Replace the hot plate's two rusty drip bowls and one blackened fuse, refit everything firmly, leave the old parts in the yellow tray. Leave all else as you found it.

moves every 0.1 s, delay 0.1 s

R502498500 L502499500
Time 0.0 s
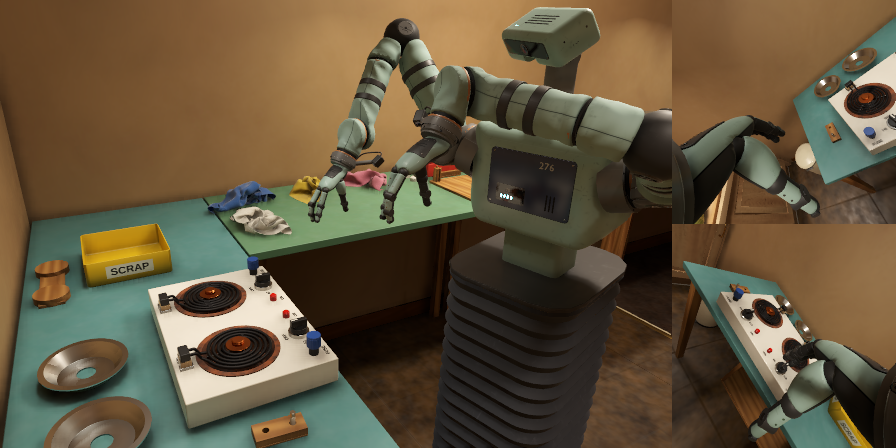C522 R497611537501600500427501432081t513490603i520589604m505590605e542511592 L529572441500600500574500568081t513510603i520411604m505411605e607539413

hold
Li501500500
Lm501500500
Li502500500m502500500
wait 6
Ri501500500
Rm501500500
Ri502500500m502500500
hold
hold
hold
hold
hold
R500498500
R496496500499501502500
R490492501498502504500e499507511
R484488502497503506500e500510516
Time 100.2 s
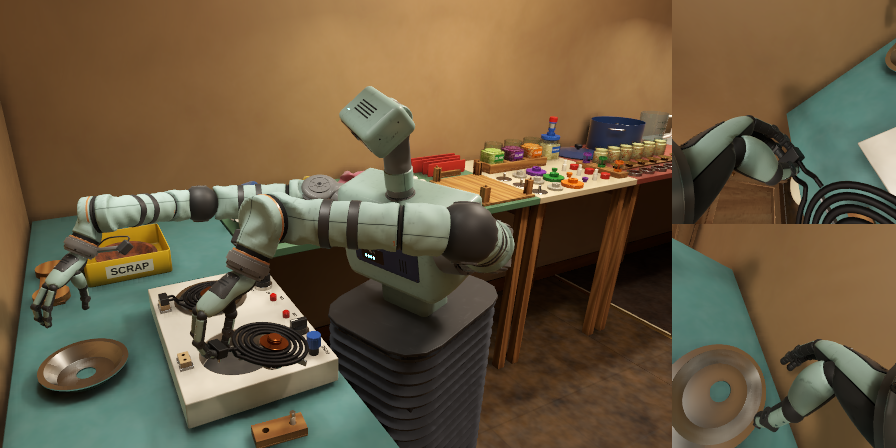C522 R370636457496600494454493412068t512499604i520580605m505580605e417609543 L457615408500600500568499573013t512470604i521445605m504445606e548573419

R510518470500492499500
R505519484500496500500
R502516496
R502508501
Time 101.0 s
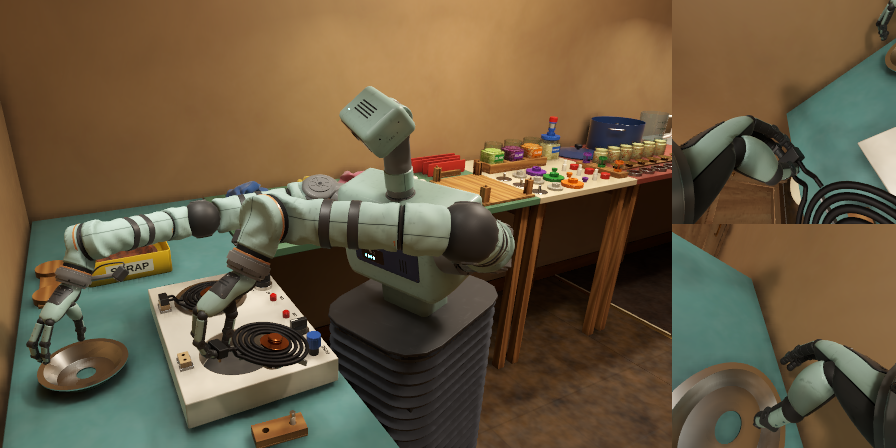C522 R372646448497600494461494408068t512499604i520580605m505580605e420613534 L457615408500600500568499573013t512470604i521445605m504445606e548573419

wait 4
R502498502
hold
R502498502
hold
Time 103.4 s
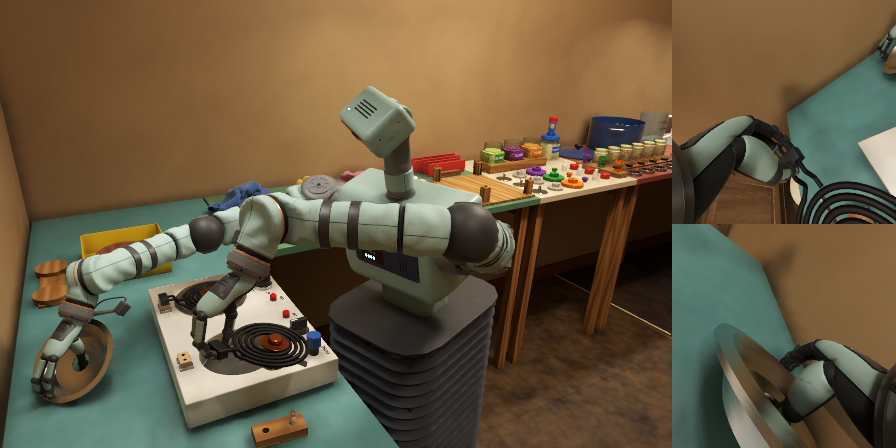C522 R371664446498600494461494408062t513503604i520577605m506579605e423622530 L457615408500600500568499573013t512470604i521445605m504445606e548573419

Rt500506500i500502500
R502499501
Rt500505500
Rt500510500i500494501m500495500
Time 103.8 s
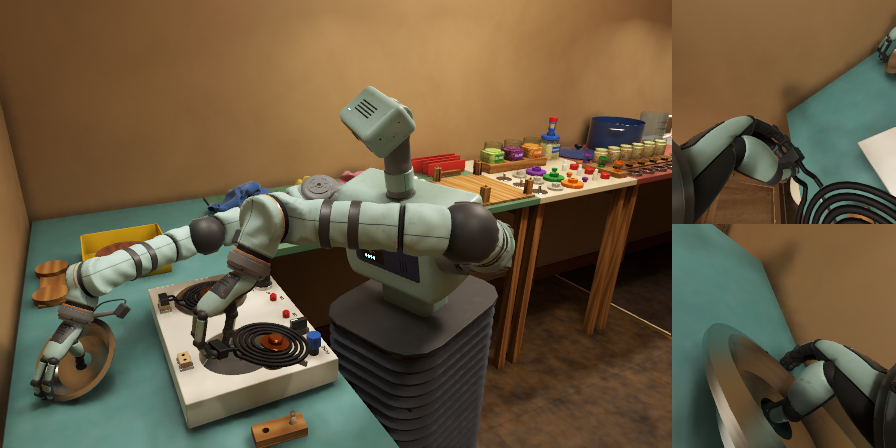C522 R371665446498600494461494408060t513507604i520578605m505580605e423622530 L457615408500600500568500573013t512470604i521445605m504445606e548573419

Rt501520498i499489501m500490500
Rt502527495i499485500m500486499
Rt502523495i499486499
Rt502524494i499484498m500486498
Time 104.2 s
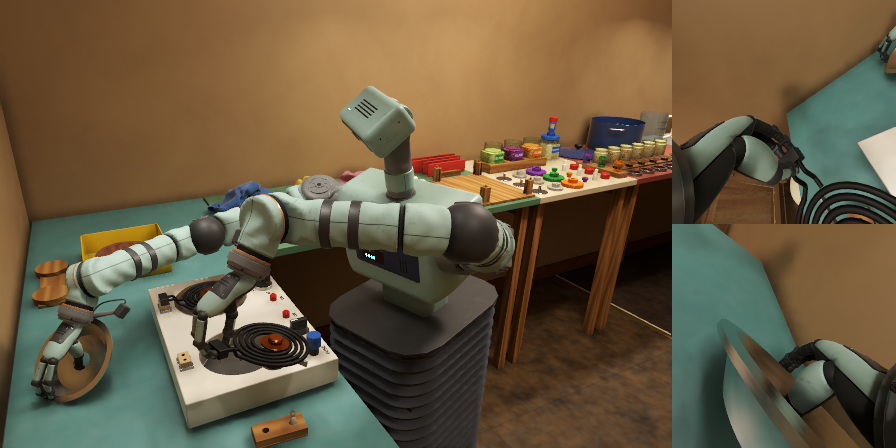C522 R371665446497600494461494408048t513514604i519575606m505576605e423622530 L457615408500600500568499573013t512470604i521445605m504445606e548573419

Rm500487498
hold
Rt500523495
hold
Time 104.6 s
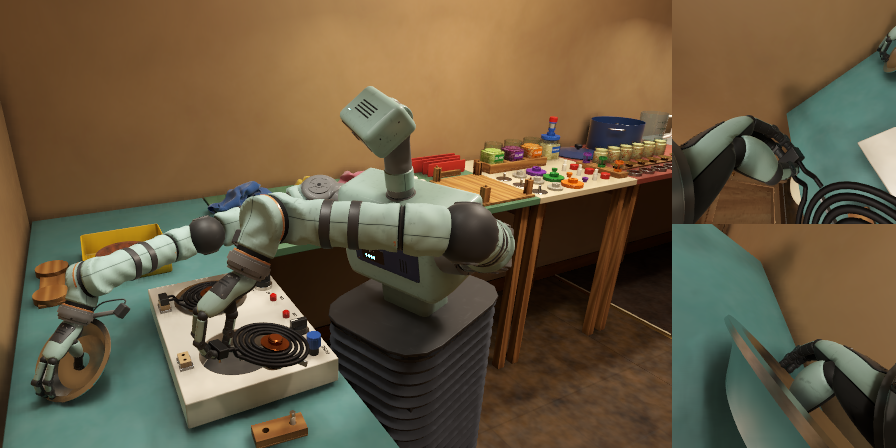C522 R371665446497600494461494408047t514514604i519573605m505575605e423622530 L457615408500600500568499573013t512470604i521445605m504445606e548573419

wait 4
Re500494497
Rt499524494i500486500m500489499e499487497
Re499484497
Re500484495
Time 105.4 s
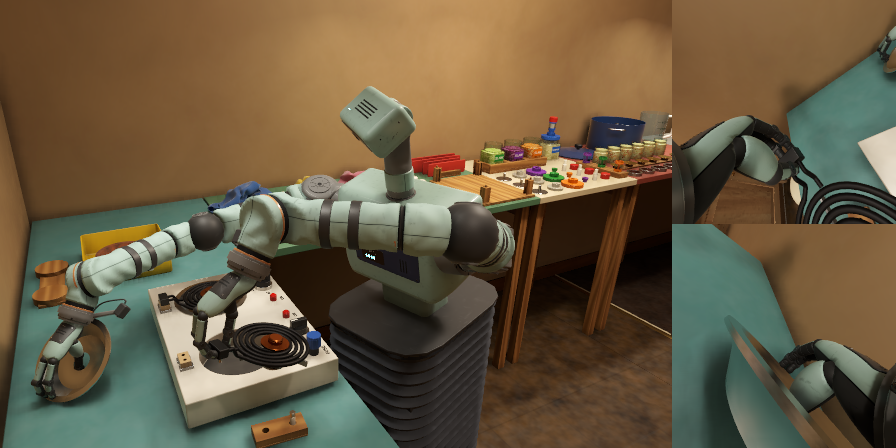C522 R371665446497600494461494408047t514514604i519573605m505575605e422619530 L457615408500600500568500573013t512471604i521445605m504445606e548573419

Re501485494
Re502486493
Re503487492
Re504488491
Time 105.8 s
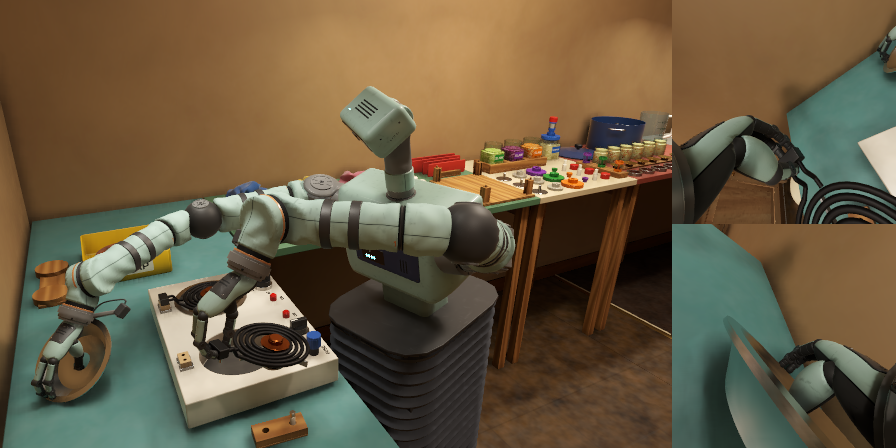C522 R371665446497600494461494408047t513514604i520573605m505575605e422611530 L457615408500600500568499573013t512471604i521445605m504445606e548573419

Re505489490
Re506491489
Re506493489
Re506494489
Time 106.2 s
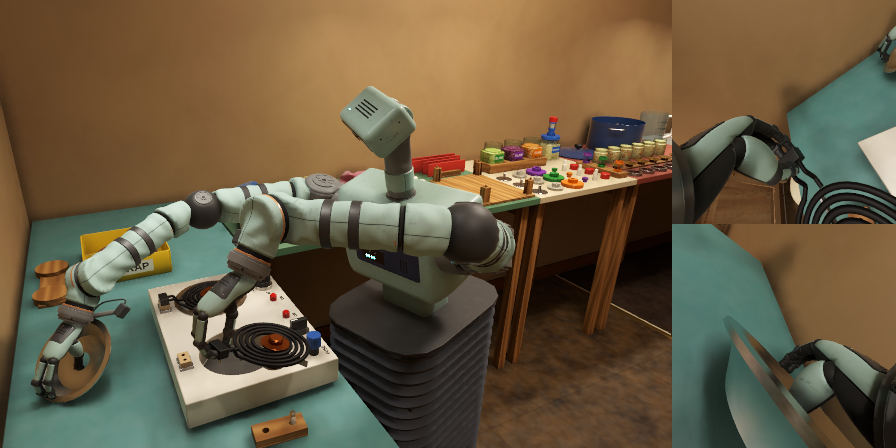C522 R371664446497600494461494408047t513514604i520573605m505575605e424603526 L457615408500600500568500573013t512471604i521445605m504445606e548573419

Rt498524494i500486499
hold
R502500502
hold
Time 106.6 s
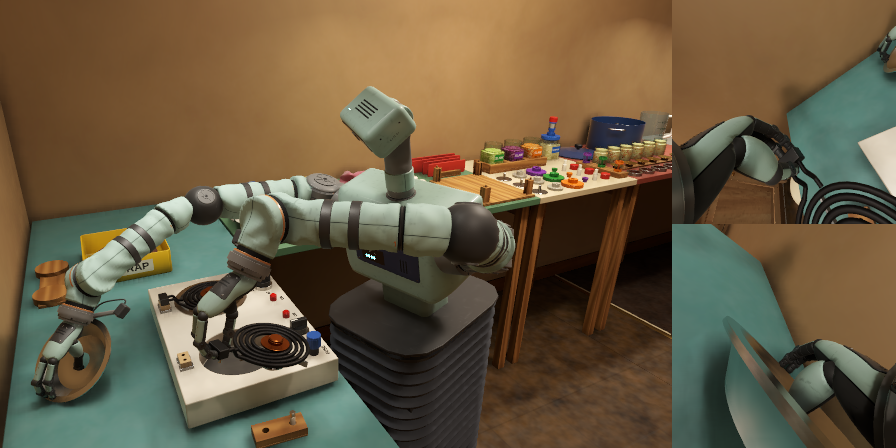C522 R371664446497600494461493408047t513514604i520573605m505575605e424601525 L457615408500600500568499573013t512471604i521445605m504445606e548573419

hold
R502493502 L506498496
R502484502 L512498490
R503471501 L521497483
R503460501e500490504 L529497477
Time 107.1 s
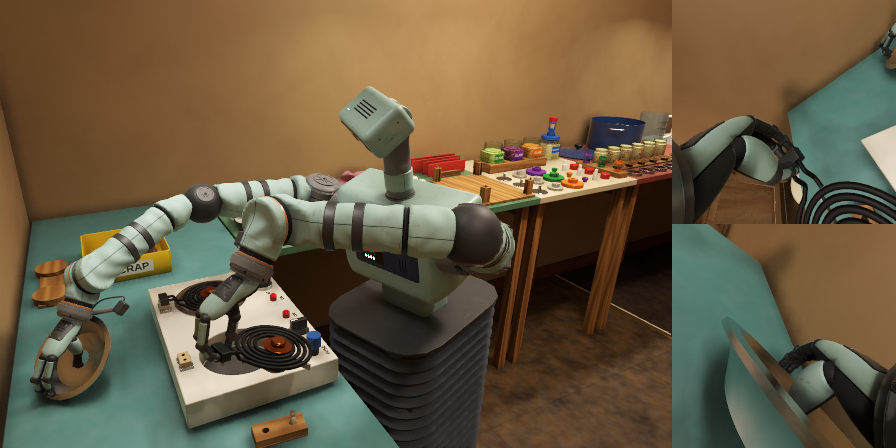C522 R371662446497600494461494408047t513514604i520573605m505574605e424599526 L459615406500600500568499573013t512471604i521445605m504445606e551573417

R504453502e499491505 L532497474
R506450502e500489505 L530498474
R516455502498498500500e499482513 L523498480
R528463502496496501500e497477520 L515498487
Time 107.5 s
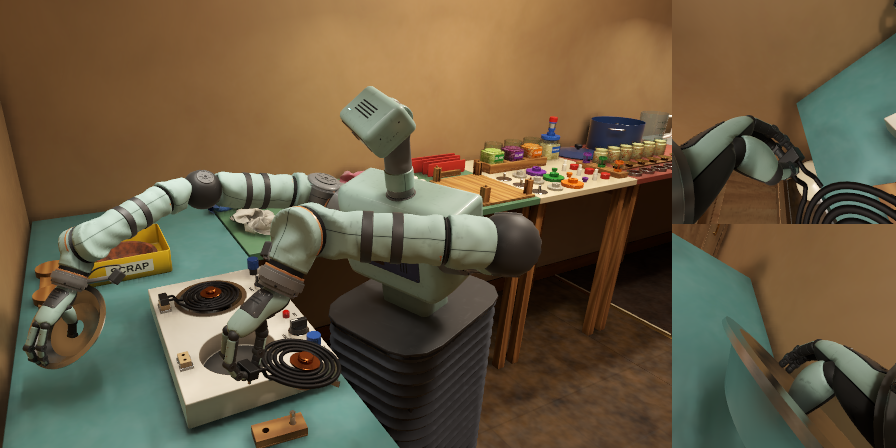C522 R373641446497600494461493408047t513514604i520573605m505574605e423589532 L473615393500600500568500573013t511471604i521445605m504445606e565575412

R540477502494494501500e498476526 L507498495
R549491502492493501500
R552498503492492501500 L501498502
R553500503492492501500
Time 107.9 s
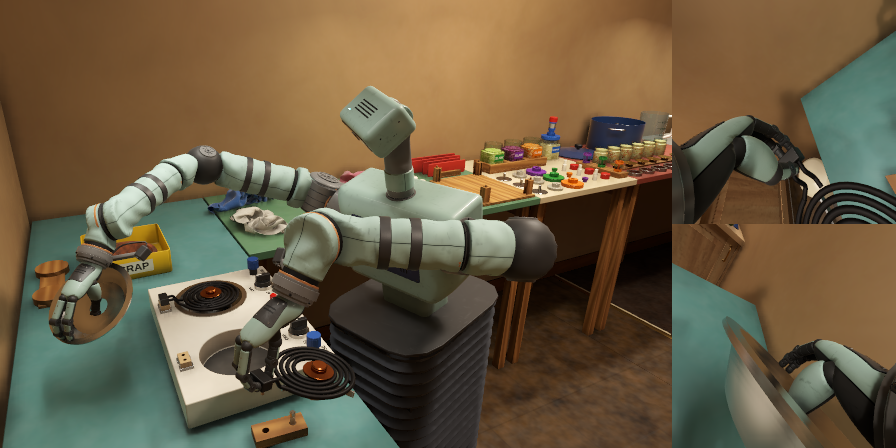C522 R388633446496599485469484406047t513514604i520573605m505574605e423580542 L475615391500600500568499573013t511471604i521445605m504445606e567575412

R553500502492492500500
R552500502492492500500
R551500502493492501500e508484502
R550501503494492500500e495507509
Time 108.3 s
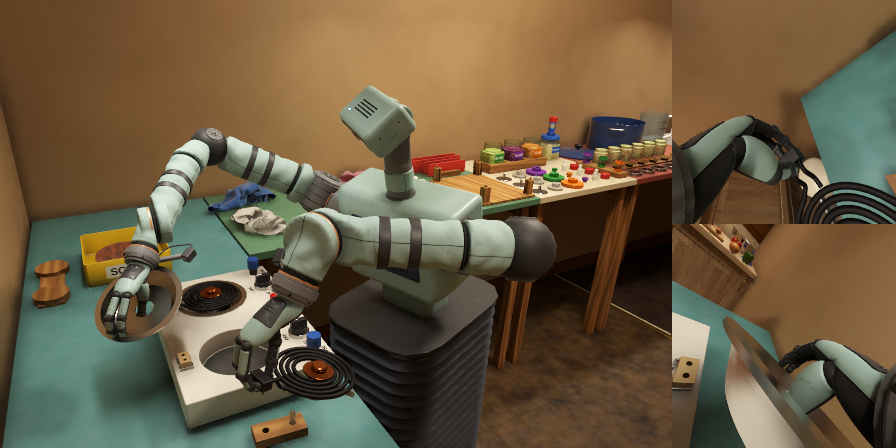C522 R412633446496596471482470406047t513514604i520573605m505574605e427569549 L475615391500600500568499573013t511471604i521445605m504445606e567576412

R551502503493492500500e485527512
R551502503492492501500
R551500502492492501500
R552499502492492501500
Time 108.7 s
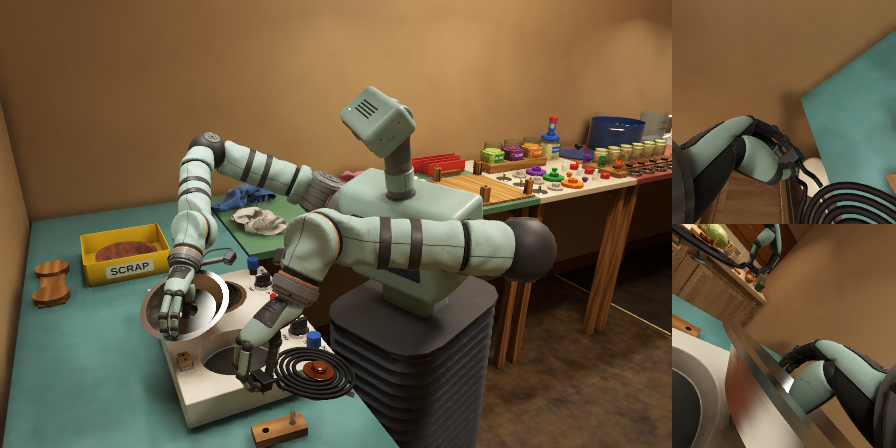C522 R434633446498592460493460409047t513514604i520573605m505574605e421581554 L475615391500600500568499573013t511471604i521445605m504445606e566576412

R548505502493493501500
R540512501494494500500
R526515501496496500500
R512516501498498500500
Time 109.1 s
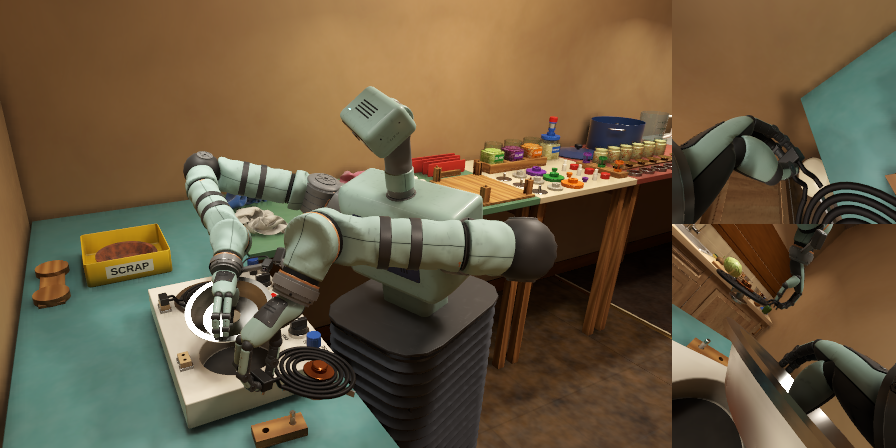C522 R453637446501587451502451413047t513514604i520573605m505574605e418593551 L476615391500600500568499573013t511471604i521445605m504445606e566576412

R503511501
R501503502
hold
hold
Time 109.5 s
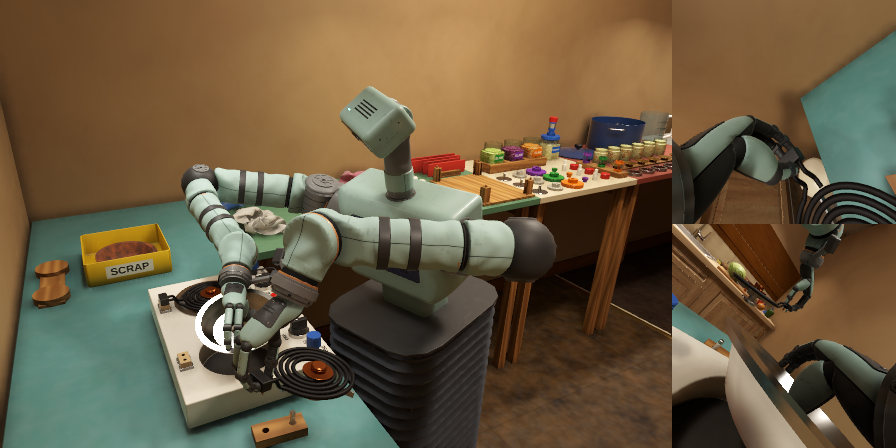C522 R454641446502587450503450413047t513514604i520573605m505574605e417596550 L475615391500600500568499573013t511471604i521445605m504445606e566576412

hold
hold
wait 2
R500499501 L501497502
L500497502
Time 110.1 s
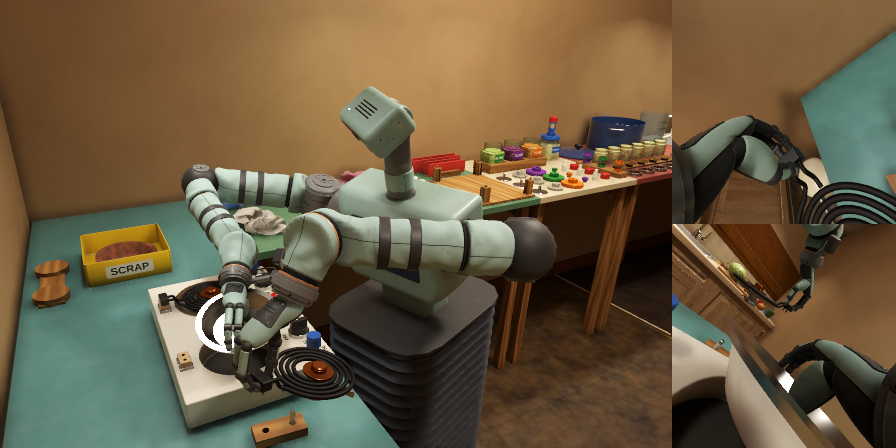C522 R454641446502587450503450413047t513514604i520573605m505574605e417596550 L475615391500600500568499573013t511471604i521445605m504445606e566576412

hold
hold
R501506501
R501513501
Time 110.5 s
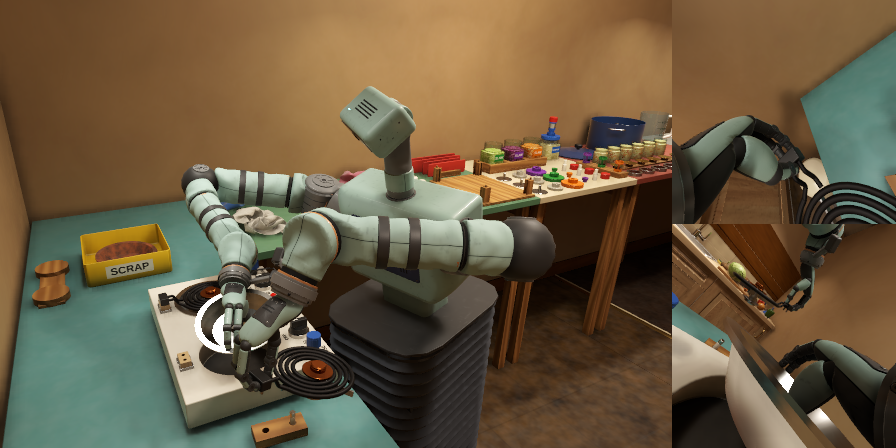C522 R454642446502587450503450413047t513514604i520573605m505574605e417597550 L475615391500600500568499573013t511471604i521445605m504445606e566576412

R500518501e499515496
R500520501e499516496
R501518501e499516497
R501514501t498518497i500490500m500492500e500514497
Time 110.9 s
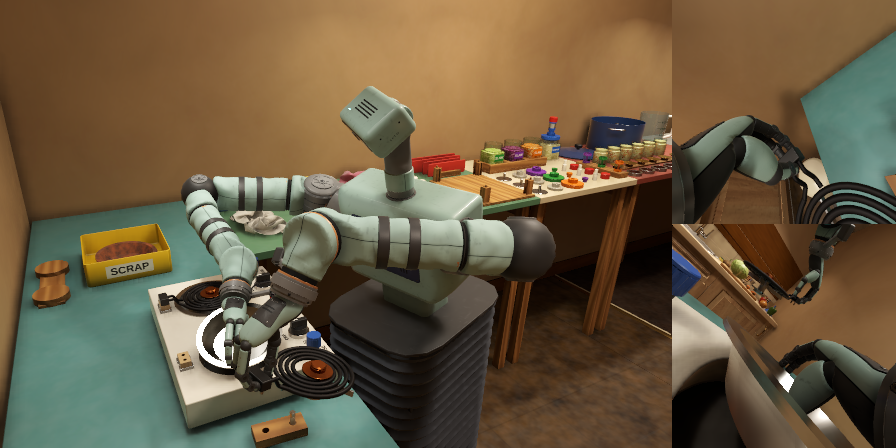C522 R454651446502587450503450413047t513514604i520573605m505574605e416604549 L475615391500600500568499573013t511471604i521445605m504445606e566576412

R501507501t499506499i500497500m500497500e500508498
Rt500499500i500501500m500501500e500503498
Ri500501500m500502500
Rt500499500i500502500m500503500
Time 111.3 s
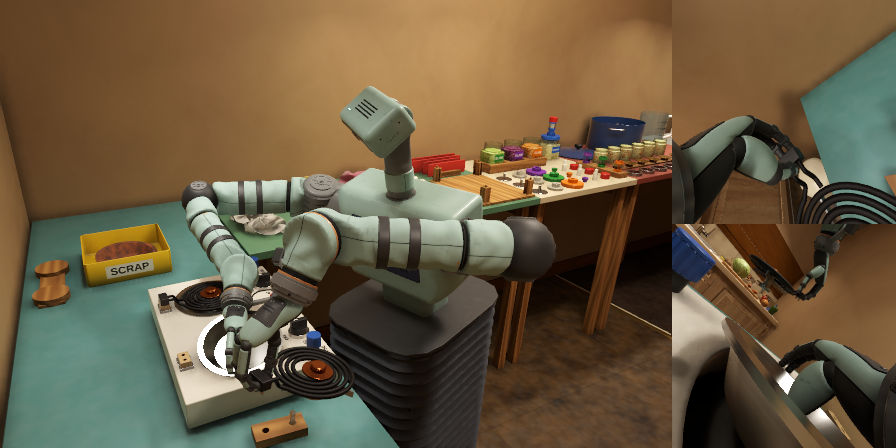C522 R454654446502587450503450413050t513512604i520574605m505575605e416606549 L475615391500600500568499573013t511471604i521445605m504445606e566576412

Rt500499500i500502500m500503500
Rt500493500i500505500m500505500
Rt500485500i500510500m500508500
Rt500485499i500510499m500505500
